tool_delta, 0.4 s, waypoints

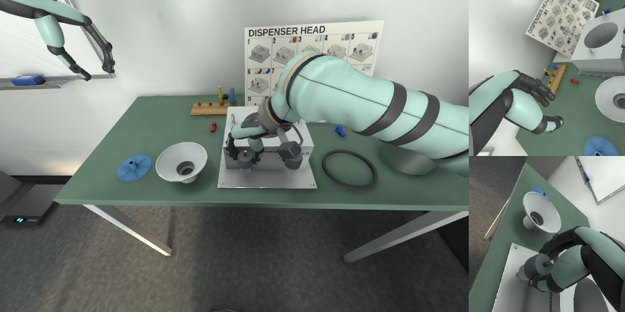R 9 289 253, 1 100 0, -88 1 47, 33, tips 11 15 104, 20 61 105, 5 61 105. L -252 107 313, 0 100 0, -55 0 -84, 26, tips 12 -20 104, 21 -58 106, 5 -59 106. Base. Camera 393, -4 75 66, 100 5 0

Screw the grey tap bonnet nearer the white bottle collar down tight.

R500500500499500414497t502500500i500496500m501497500 L500500500500500500501t500500500i500500500 B500500500
